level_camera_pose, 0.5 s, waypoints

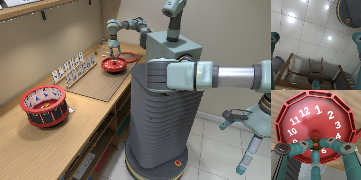R -149 625 1241, -1 100 0, 49 0 87, 16, tips 0 -15 145, 15 8 146, -15 8 146. L 328 419 295, 0 100 0, -43 0 90, 142, tips 0 82 147, 71 -41 147, -71 -41 147. Base. Camera 759, 2 61 79, 100 -3 0
R463656560499600500549500587016t500500500i500500500m500500500 L582605324500600500457500590142t500500500i500500500m500500500 B500500500

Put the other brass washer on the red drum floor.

R462659560500600500549500587001t500506497i491495495m509495495
